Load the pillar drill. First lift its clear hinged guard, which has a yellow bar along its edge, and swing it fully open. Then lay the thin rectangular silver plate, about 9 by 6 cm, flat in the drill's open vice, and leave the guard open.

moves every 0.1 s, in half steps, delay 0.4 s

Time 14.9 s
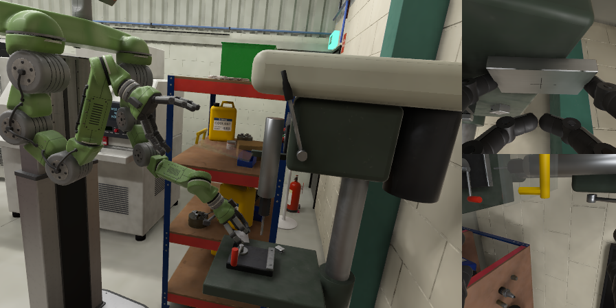C513 R465536440583553485552415491126t518426647i518574646m482574647r482426646e383573454 L520636488569572504494500600074t518546647i518456646m482488642r482512642e417581533

L497462486i500510500m500495501r500505501
L494446475500502498500t500492500i500511499m500498500r500502500
L489444464500504498500t500488500i500515499m500503499r500497499
L489448455500506500500t500486499i500518498m500507498r500493498
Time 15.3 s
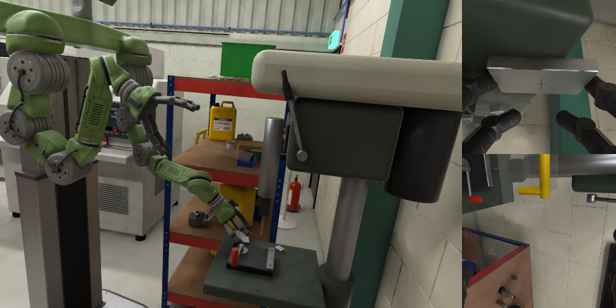C513 R466536440583553485552415491126t518426647i518574646m482574647r482426646e383573454 L520635487569572504494500600076t518547647i518455647m482473646r482527646e417581533

L491462457500506500500t500487499i500519498
L496472466500504500500t500488499i500518498
L495486481500504500500t500490499i500516498m500499500r500501500
L498492492t500491500i500514499m500496501r500504501
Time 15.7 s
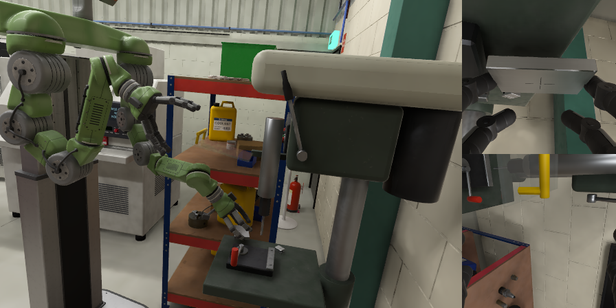C513 R466536440583553485552415491126t518426647i518574646m482574647r482426646e383573454 L519625482570572503496500600075t519546647i518455647m482472646r482528646e418579531

Lt500492500i500512499m500495501r500505501
L499496502t500493500m500496501r500504501
Lt500492499i500513499m500499500r500501500
Lt500489500i500515499m500502500r500498500
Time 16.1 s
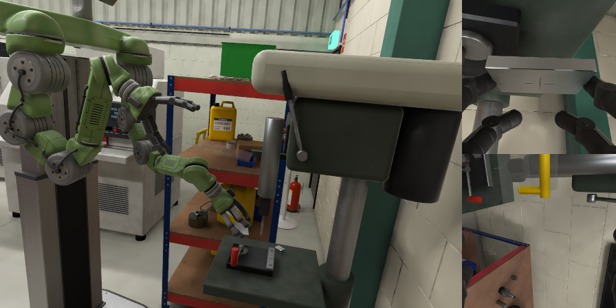C513 R466536440583553485552415491126t518426647i518574646m482574647r482426646e383573454 L518621475569572501499500600075t519546647i518455647m482476645r482524645e419578528

L499496494t500488499i500517498m500505499r500495499
L496490476500502500500m500504499r500496499
L495480456500504500500t500489500i500516499m500501500r500499500
L499474438500508500500t500491500i500514499m500498501r500502501
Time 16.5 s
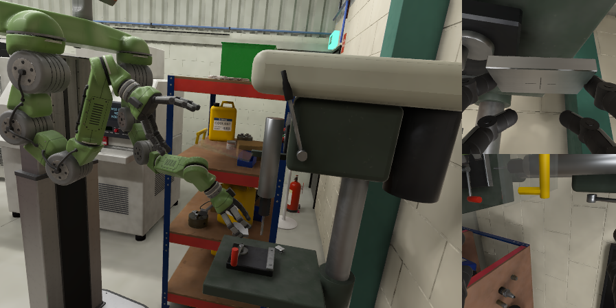C513 R465536440583553485552415491126t518426647i518574646m482574647r482426646e383573454 L518621475570572500499500600076t519547646i518455647m482472646r482528646e419578528

L509474430500512500500t500492500i500513499m500496501r500504501
L526480430500516500500i500512500m500496501
L541494440500518500500t500493500i500512499r500503500
L553516458498516500500t500492500i500513499m500499500r500501500
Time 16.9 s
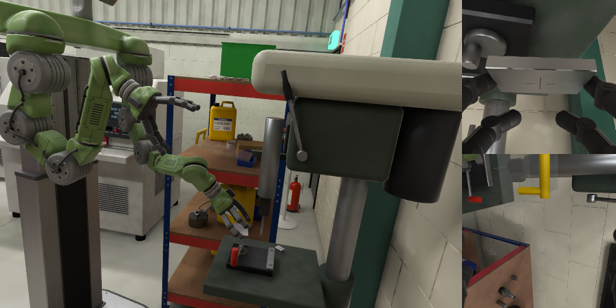C513 R466536440583553485552415491126t518426647i518574646m482574647r482426646e383573454 L518618469570572499501500600075t519546647i518455647m482475645r482525645e421576524

L554536476498512500500t500490499i500516498m500503499r500498499
L541546490t500488499i500517498m500505499r500495499
L522546499
L509538502t499489500m500502500r500498500
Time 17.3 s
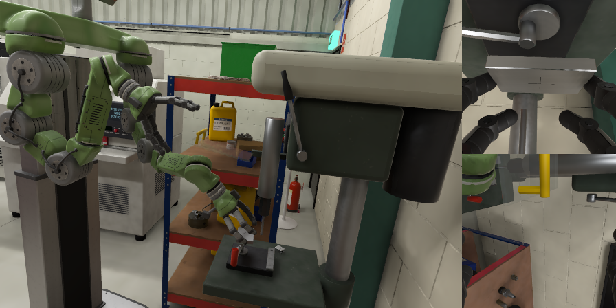C513 R465536440583553485552415490126t518426647i518574646m482574647r482426646e383573454 L524616455569572492512499599076t519547647i518455647m482472646r482528646e429571516

L503528503t499490500i501514499m500498500r500502501
L500520502t500492500i501512499m500496501r500504501
L500514502t500493500m500495501r500505501
Li500511500
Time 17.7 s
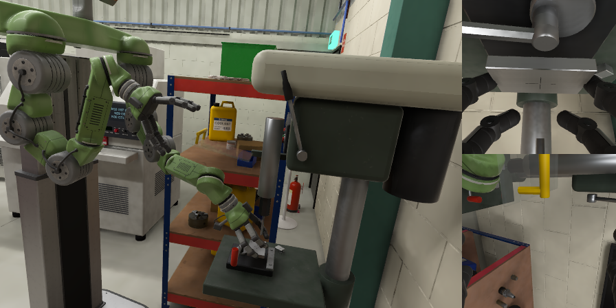C513 R466536440583553485552415491126t518426647i518574646m482574647r482426646e382573454 L532626452569572489516500599075t519546647i518455647m482476645r482524645e434570513

Lt500492500i501512499m500499500r500501500
Lt500489499i501515499m500503499r500497499
Lt500487499i501518498m500506498r500494498
Lt500492499i500511499m500503499r500497499
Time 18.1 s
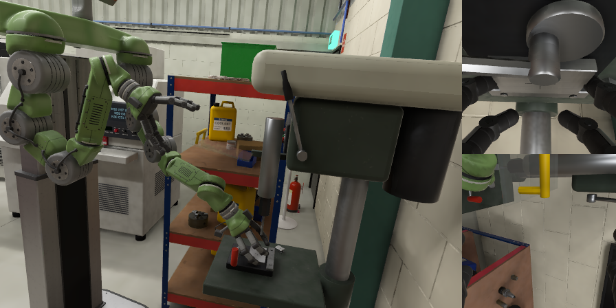C513 R465536440583553485552415491126t518426647i518574646m482574647r482426646e382573454 L533630452569572489516500599076t518547647i518455647m482472646r482528646e435569512

Lt500499500i500502500m500498501r500502501
Lt500501500i500499500m500495501r500505501
Lt500502500i500499500m500495501r500505501
Lt500502500i500498500m500495500r500505500
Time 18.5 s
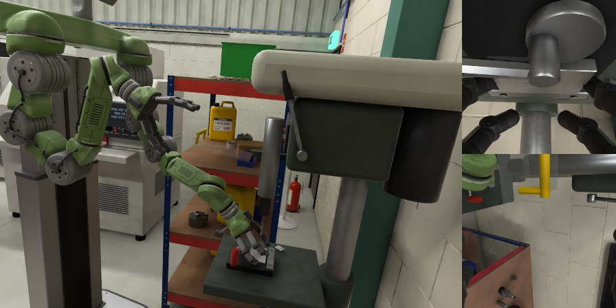C513 R465536440583553485552415491126t518426647i518574646m482574647r482426646e382573454 L533630452569572489516500599075t518546647i518455647m482475645r482525645e435570512

Lt500503500i500497500m500496500r500504500
Lt500507500i500492500m500489500r500511500
Lt500512500i500488500m500478501r500522501
Li500489500m500477501r500523501
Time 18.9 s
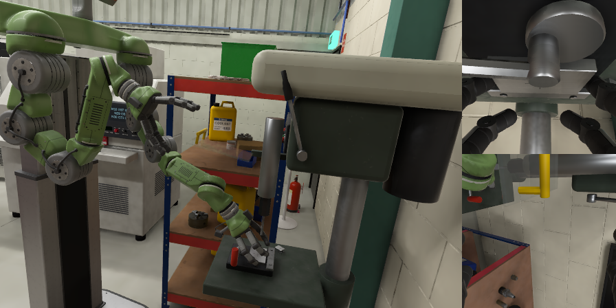C513 R466536440583553485552415491126t518426647i518574646m482574647r482426646e382573454 L533630452569572489516500599080t518549646i518453647m482470646r482530646e435570512

Lt500504500
Lt500498500i500499500
Lt500496500i500502500
L497496503i500503500
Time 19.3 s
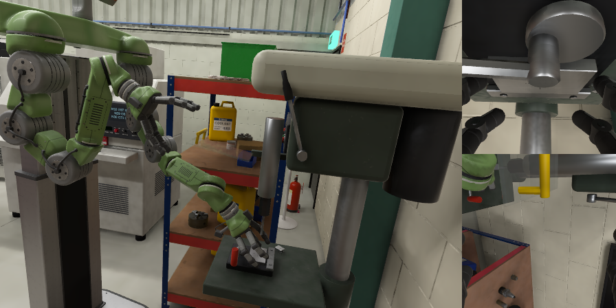C513 R466536440583553485552415491126t518426647i518574646m482574647r482426646e382573454 L533630452569572489516500599102t518560647i518442647m482451647r482550647e435570512

L491488504i500503500
L483478508
L476466512
L466460519
L451454527500504500500
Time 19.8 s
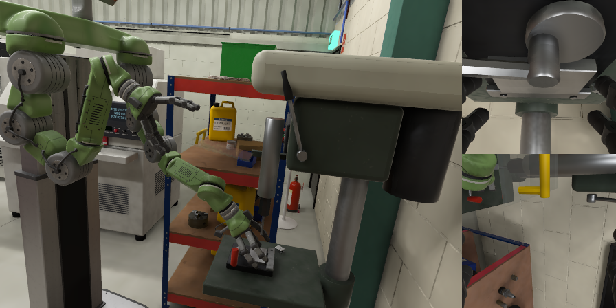C513 R466536440583553485552415491126t518426647i518574646m482574647r482426646e382573454 L532630453569572489516500599099t518557647i518442647m482444647r482556647e435570513

L438456532500508500500
Re504500499 L428460532500510500500e442516549
L423468529500510500500
L420476526500510500500
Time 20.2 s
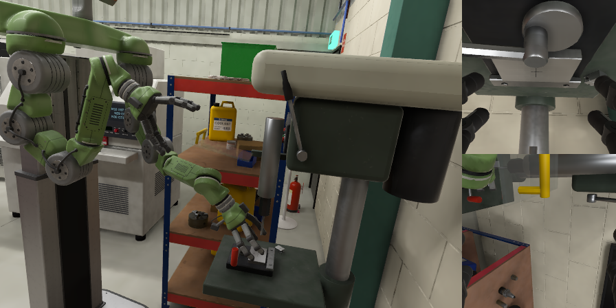C513 R466536440583553485552415491126t518426647i518574646m482574647r482426646e382573454 L527623455569572489516500599097t518557647i518443647m482444647r482556647e428573518

R498500500 L423484521502508500500
L438488515
L457492511500502500500
L479496505
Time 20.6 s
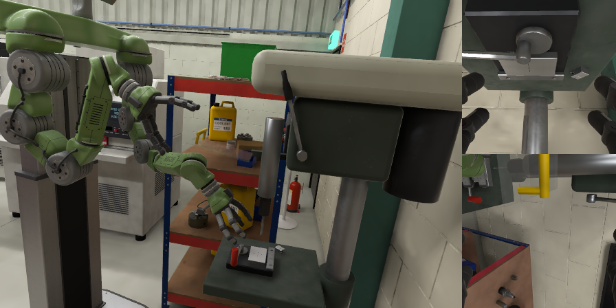C513 R465536440584553485552415491126t518426647i518574646m482574647r482426646e383574454 L512615461568572483523501597097t518557647i518443647m482444647r482556647e416577529

L492498502
hold
hold
hold
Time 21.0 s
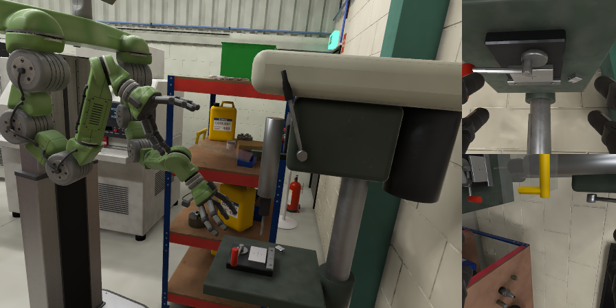C513 R465536440583553485552415491126t518426647i518574646m482574647r482426646e383573454 L501613464567572481527500596097t518557647i518443647m482444647r482556647e410579535

hold
hold
hold
hold
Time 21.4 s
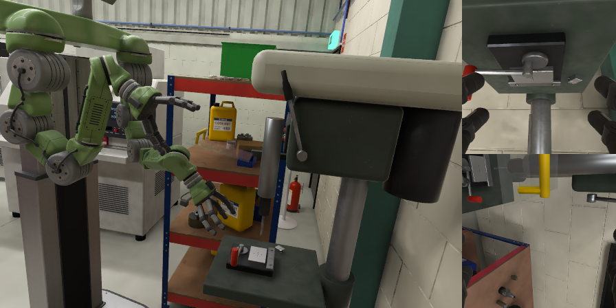C513 R466536440583553485552415491126t518426647i518574646m482574647r482426646e383573454 L501613464567572482527500596097t518557647i518443647m482444647r482556647e410579535

hold
hold
L498498500
hold
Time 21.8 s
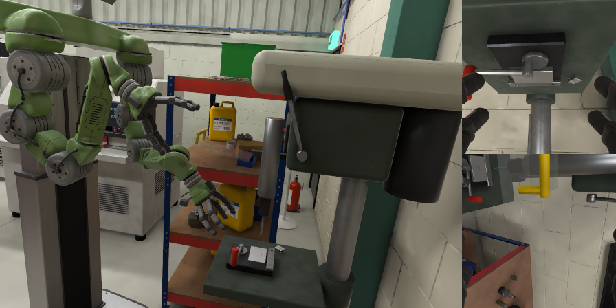C513 R465536440583553485552415491126t518426647i518574646m482574647r482426646e383573454 L500613464567572482527500596097t518557647i518443647m482444647r482556647e410579535

hold
hold
hold
hold
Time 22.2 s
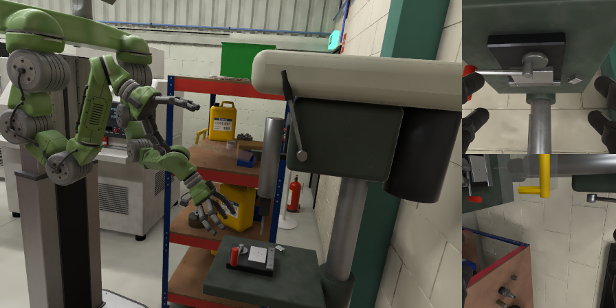C513 R465536440583553485552415491126t518426647i518574646m482574647r482426646e383573454 L501613464567572482527500596097t518557647i518443647m482444647r482556647e410579535

done
